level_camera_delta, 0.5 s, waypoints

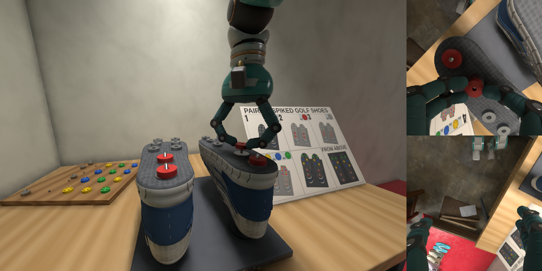R 325 -90 12, 0 100 0, -69 0 72, 126, tips 0 -75 146, 12 74 147, -12 74 147. L 78 74 261, 0 100 0, -89 0 46, 18, tips 0 19 129, 12 -16 131, -12 -16 131. Base. Head 46 11. Camera 257, 0 19 98, 100 0 0

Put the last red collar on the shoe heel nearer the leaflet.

R500501500500500500500 L500506500500500500485t500496499i500504498m500504498
